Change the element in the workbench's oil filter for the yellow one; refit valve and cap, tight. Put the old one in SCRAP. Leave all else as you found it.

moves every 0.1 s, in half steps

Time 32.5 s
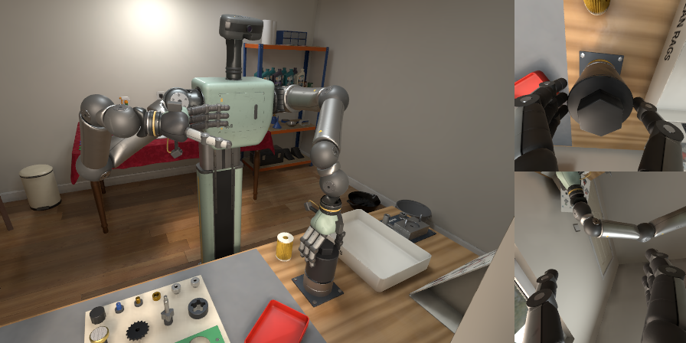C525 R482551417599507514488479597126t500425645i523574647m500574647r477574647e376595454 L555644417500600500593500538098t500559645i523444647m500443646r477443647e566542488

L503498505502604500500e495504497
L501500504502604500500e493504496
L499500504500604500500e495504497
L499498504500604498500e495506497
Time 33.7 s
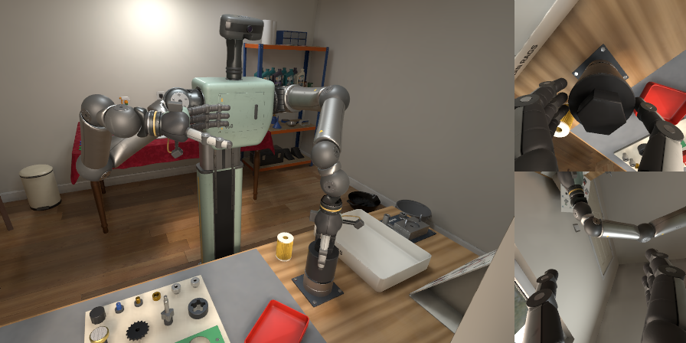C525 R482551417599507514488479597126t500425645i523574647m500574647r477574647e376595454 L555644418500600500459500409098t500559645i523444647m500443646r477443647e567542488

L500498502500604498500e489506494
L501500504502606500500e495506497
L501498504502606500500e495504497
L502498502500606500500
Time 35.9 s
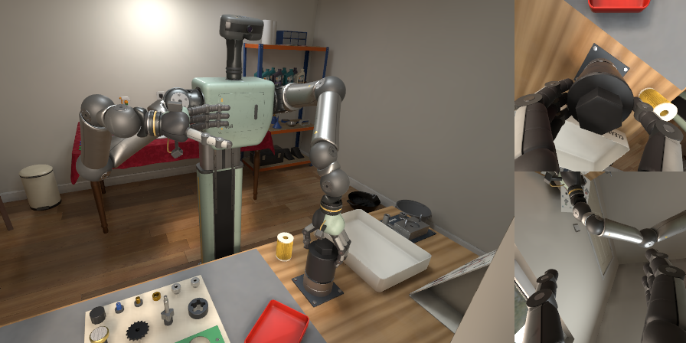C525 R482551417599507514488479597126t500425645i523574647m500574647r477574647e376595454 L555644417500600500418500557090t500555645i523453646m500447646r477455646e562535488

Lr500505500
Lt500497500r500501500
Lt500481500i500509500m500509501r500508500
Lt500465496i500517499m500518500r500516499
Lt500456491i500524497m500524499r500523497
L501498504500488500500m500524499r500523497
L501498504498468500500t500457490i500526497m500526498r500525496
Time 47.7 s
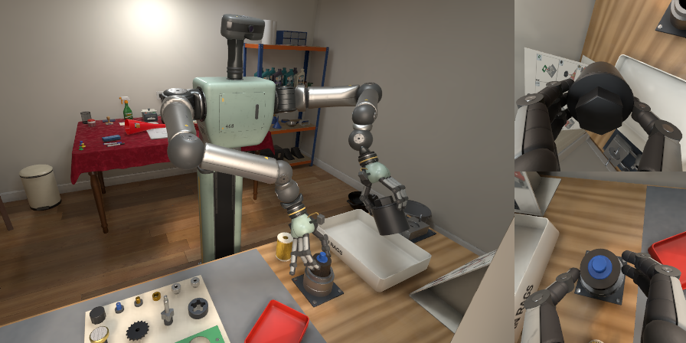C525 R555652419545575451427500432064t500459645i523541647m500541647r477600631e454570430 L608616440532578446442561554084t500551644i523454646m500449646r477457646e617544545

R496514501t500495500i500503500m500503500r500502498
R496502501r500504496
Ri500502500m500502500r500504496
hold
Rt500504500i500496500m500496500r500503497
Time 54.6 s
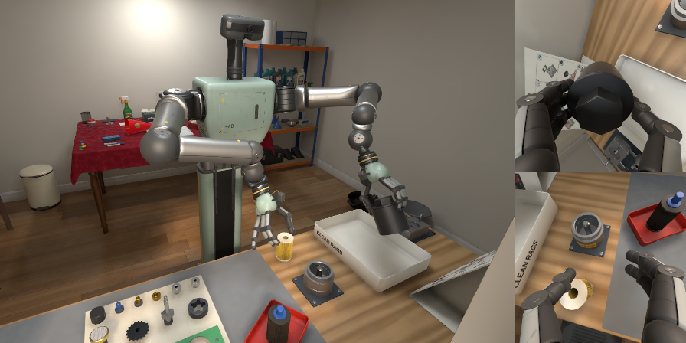C525 R527644439545576453428500431075t500453645i523546646m500546646r477602629e438567426 L608616440532578446442561554084t500551644i523454646m500449646r477457646e617544545

R510502600502490500500e595460513
R505500576e588448518
R502500551500496502500e568460518
R499498526e535478511
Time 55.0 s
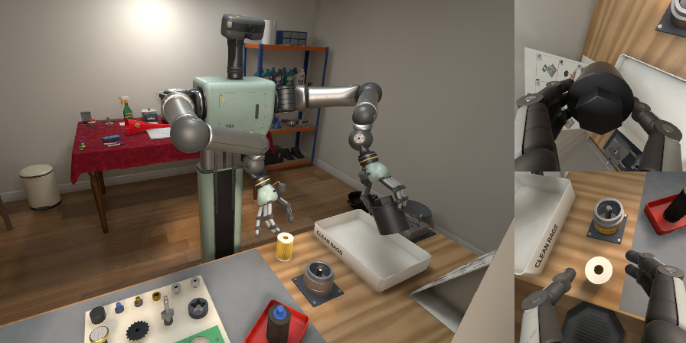C525 R529644454547576456432500427075t500453645i523546646m500546646r477602629e457558430 L608616440532578446442561554084t500551644i523454646m500449646r477457646e617544545

R496498509e508494502
Re496502499
hold
hold
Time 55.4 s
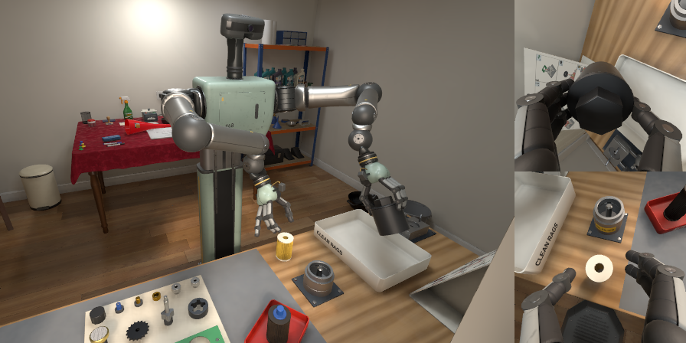C525 R529644454547576456431500427075t500453645i523546646m500546646r477602629e458558431 L608616440532578446442561554084t500551644i523454646m500449646r477457646e617544544

hold
hold
R497500504
hold
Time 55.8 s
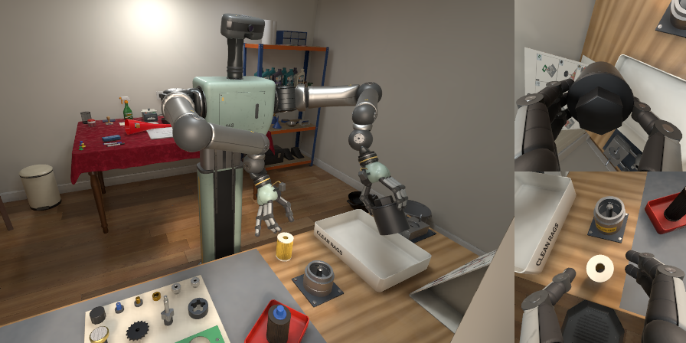C525 R529644454547577456432500427075t500453645i523546646m500546646r477602629e458558431 L608616440532578446442561554084t500551644i523454646m500449646r477457646e617544545

hold
hold
R504518501t500499500m500499500e502502500
R509540498t500507500i500494500m500494500r500499502e502514500 Le498506500
R507556497t500501500i500498500m500498500r500501500e496536499
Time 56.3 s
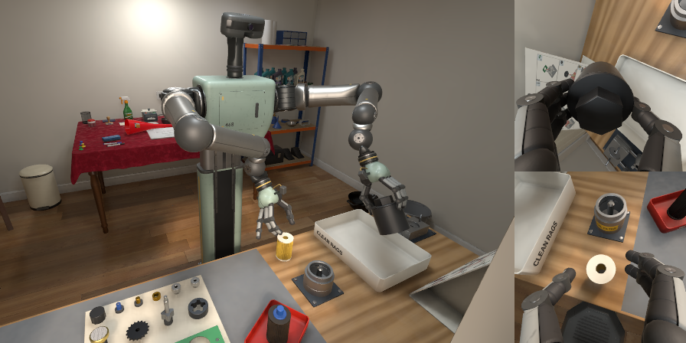C525 R531648454547576456432500427073t500453645i523545646m500544646r477602629e460559431 L608616440532578446442561553084t500551644i523454646m500449646r477457646e617544545

R502562498t500505500i500495500m500496500r500499501e491546496
R500550500t500499500i500501500m500501500r500500499e492534498
R496538501r500501499e494522499
R498518502r500501499
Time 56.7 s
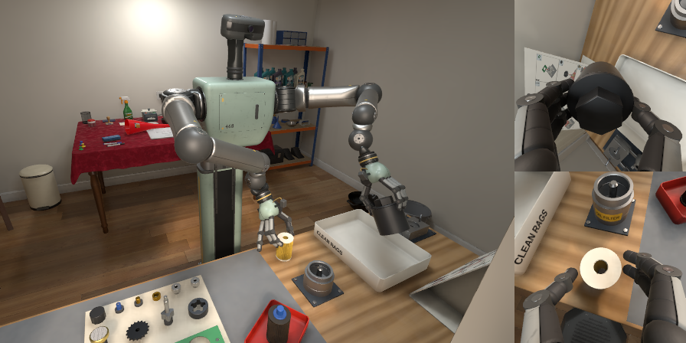C525 R531660453547577455431499427069t500456645i523542647m500542646r477602630e459567431 L608616440532578446442561554084t500551644i523454646m500449646r477457646e617545545

hold
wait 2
Rt500501500i500498500m500498500
Rt500505500i500495500m500495500
hold
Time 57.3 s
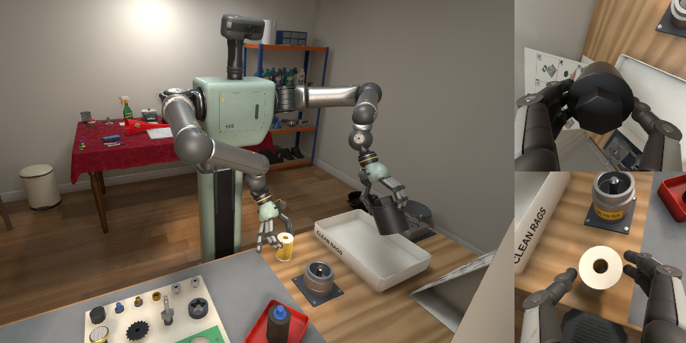C525 R531661453547577456431500427068t500456645i523542646m500542646r477603629e459567431 L608616440532578446442561554084t500551644i523454646m500449646r477457646e617545545

Ri500495500m500495500
Rt500505500i500495500m500495500
Rt500505500i500495500m500495500
Rt500505500i500495500m500495500
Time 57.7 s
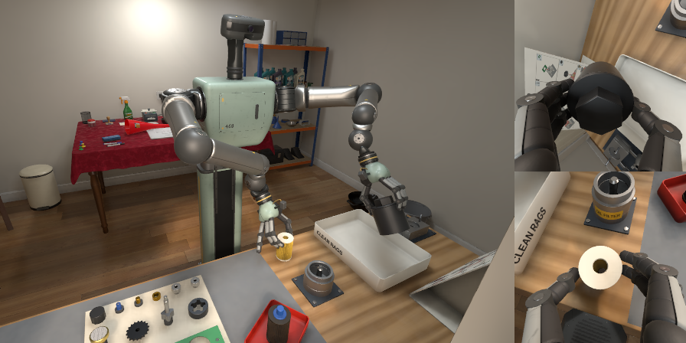C525 R531661453547577456431500427057t500461645i523536647m500536647r477603629e459567431 L608616440532578446442561554084t500551644i523454646m500449646r477457646e617545545

Rt500505500i500495500m500495500
Rt500505500i500495500m500499500
Rt500500499i500495500
Rt500507498i500495499m500495499r500499501
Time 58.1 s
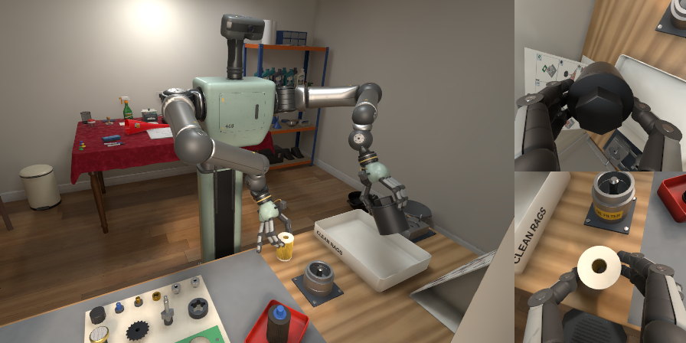C525 R531661453547577456431500427053t500464645i523532647m500535647r477603629e459567431 L608616440532578446442561554084t500551644i523454646m500449646r477457646e617545545

Rt500522494i500484496m500482496r500495504
Rt500536487i500474492m500472492r500494505
Rt500539484i500471490m500469490r500494505
R496494501t500539484i500470490m500468490r500494505
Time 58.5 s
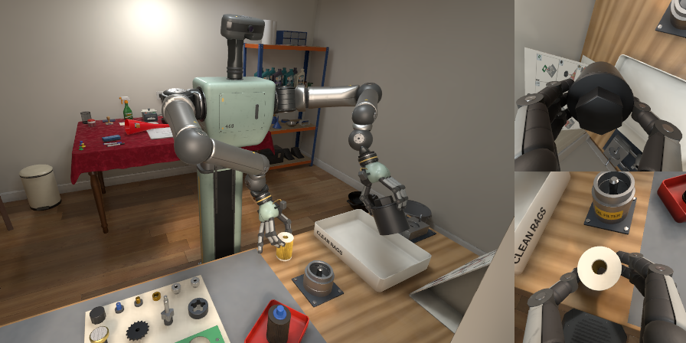C525 R531661453547577456431500427049t500466644i523530646m500533646r477598633e459567431 L608616440532578446442561554084t500551644i523454646m500449646r477457646e617545545

R496474501m500467490r500494505
R500448500r500493505
R509424487r500493504
R520414471500502500500r500493504
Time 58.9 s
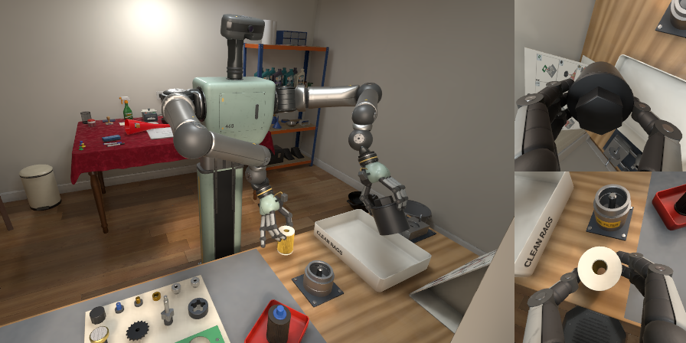C525 R532651452547576456432500427049t500467644i523530646m500533646r477590639e458561431 L608616440532578446442561554084t500551644i523454646m500449646r477457646e617545545

R533422449r500493504
R546438432500504500500r500493504
R555454419500506498500r500493504
R556468415
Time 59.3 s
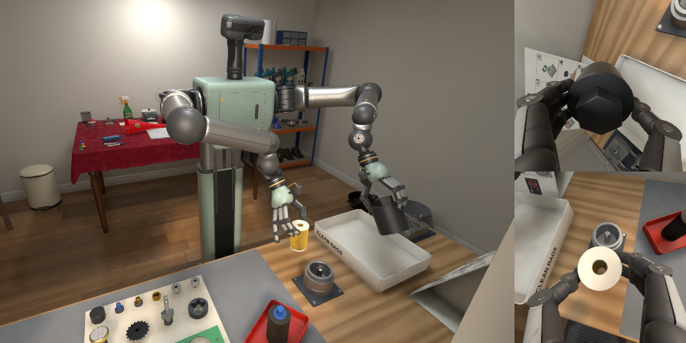C525 R542638438545577455429500429049t500467644i523530646m500533646r477582643e455552430 L608616440532578446442561554084t500551644i523454646m500449646r477457646e617545545

R556482415500504500500
R553494421498504500500
R540502441498504498500
R524504460
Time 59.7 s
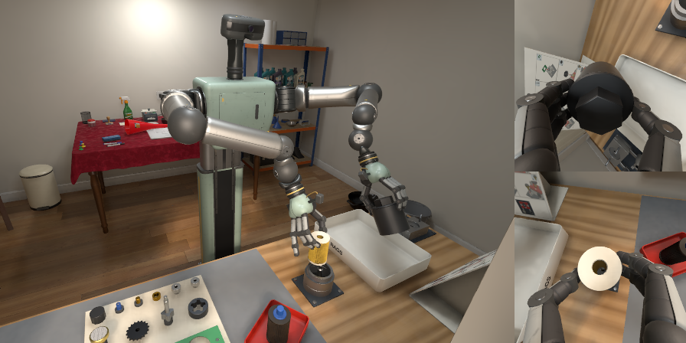C525 R553636421544577453427500432049t500467644i523530646m500533646r477580645e456552430 L608616440532578446442561554084t500551644i523454646m500449646r477457646e617545545

R510500482
R501498496
hold
hold
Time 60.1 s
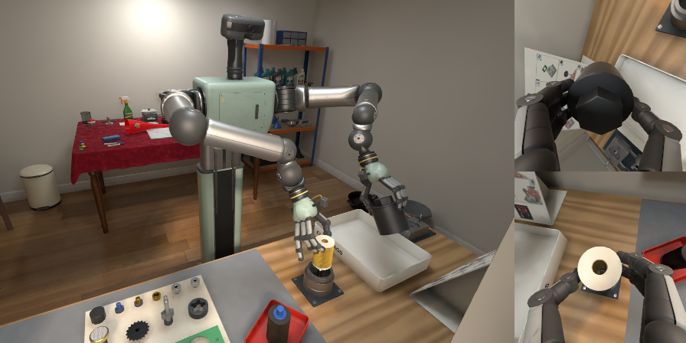C525 R555636419544576453427500432049t500467644i523530646m500533646r477580645e457553430 L608616440532578446442561554084t500551644i523454646m500449646r477457646e617545545

R498508502504500503500
R498518500505500503500
R496522499
R496524501
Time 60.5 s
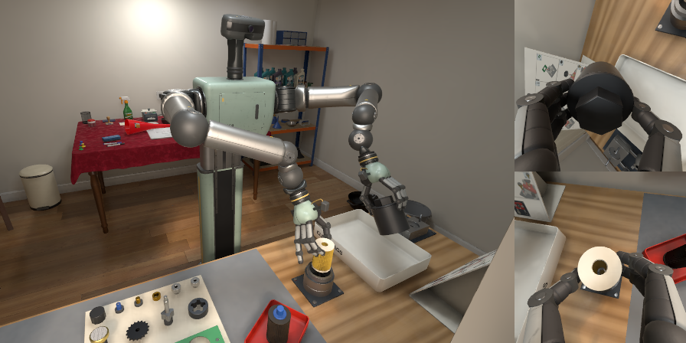C525 R555640419543578455427501432049t500467644i523530646m500533646r477580645e457555430 L608616440532578446442561554084t500551644i523454646m500449646r477457646e617545545

R496526501
R498528502500500500500
R496534501
R495542503
